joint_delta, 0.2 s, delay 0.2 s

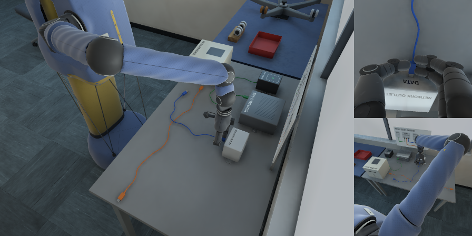R joints 110 19 -124 83 -64 21 52, 895 -99 41, 2 2 -100, -20 98 1, 7, tips 0 -17 158, 15 11 159, -15 14 160. Torso joints 579. Base. Camera 1153 -809 976, -39 55 -73, 82 57 -1

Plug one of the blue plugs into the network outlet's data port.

R498491497482495507491493t500511494i500491495m500490495 B500500500
